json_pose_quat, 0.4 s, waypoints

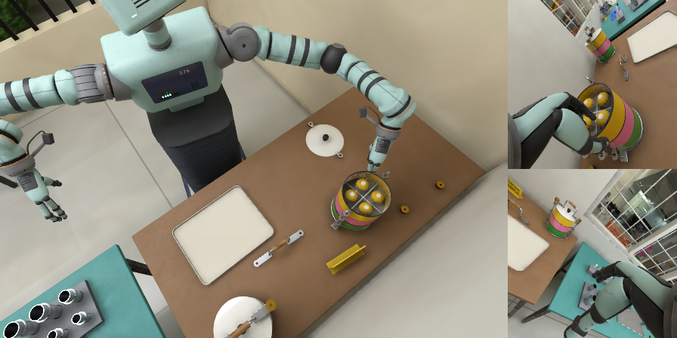R 366 -389 334, 0 0 -100, 100 0 0, 81, tips 13 -10 103, 18 89 104, 3 90 105. L 547 465 204, 1 1 -100, -80 60 0, 21, tips 13 -16 104, 13 -62 105, 5 -37 61. Base. Camera 794 34 1020, -41 11 -90, 36 93 -6
{"right": {"position": [0.366, -0.389, 0.334], "rotation": [0.000, 0.707, 0.708, 0.001], "gripper": 0.081, "thumb": [0.013, -0.010, 0.103], "index": [0.018, 0.089, 0.104], "middle": [0.003, 0.090, 0.105]}, "left": {"position": [0.547, 0.465, 0.204], "rotation": [0.005, -0.445, 0.896, 0.004], "gripper": 0.021, "thumb": [0.013, -0.016, 0.104], "index": [0.013, -0.062, 0.105], "middle": [0.005, -0.037, 0.061]}, "base": [0.000, 0.000, 0.000]}

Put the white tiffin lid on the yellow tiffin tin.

{"right": {"position": [0.367, -0.390, 0.333], "rotation": [-0.001, 0.707, 0.707, -0.001]}, "left": {"position": [0.463, 0.466, 0.163], "rotation": [0.000, -0.330, 0.944, 0.001], "gripper": 0.019, "thumb": [0.013, -0.016, 0.105], "middle": [0.005, -0.037, 0.062]}}
